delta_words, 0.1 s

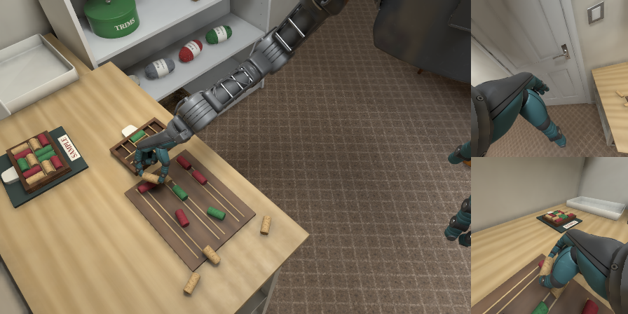R -230 745 470, -17 86 -48, -95 -1 32, 27, tips 15 16 124, 15 73 125, 6 44 64, -10 42 57. L 275 363 202, -12 99 1, 35 3 94, 96, tips 15 12 123, 21 -106 124, 4 -106 125, -13 -107 122. Base. Camera 817, 0 82 58, 100 1 0

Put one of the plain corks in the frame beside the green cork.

R left 10 up 1 away 25 ccw 9 close 15t501511499i501491498m500500499r500500500 L right 0 tipaway 0 B500500500
